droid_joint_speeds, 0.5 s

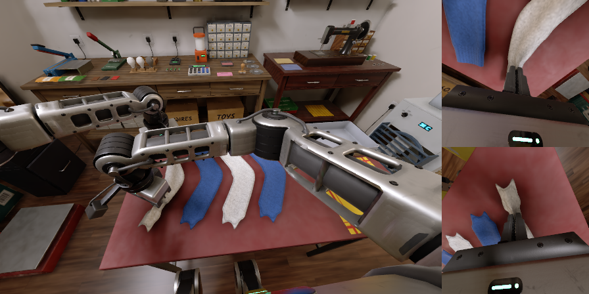R joints 74 -12 -91 85 -106 91 -54, 312 147 51, 1 0 -100, 49 87 0, 4. L joints 83 30 -95 84 -95 81 -102, 498 134 51, 0 0 -100, -40 92 0, 3. Torso joints 384. Base. Camera 119 -10 458, 68 -9 -73, -13 -99 0

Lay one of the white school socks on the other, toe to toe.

[0.03, 0.00, 0.03, 0.02, 0.02, 0.03, 0.01, 0.96, 0.03, 0.00, 0.02, 0.01, 0.02, 0.03, 0.00, 1.00, 0.000, 0.000, 0.000, 0.000]
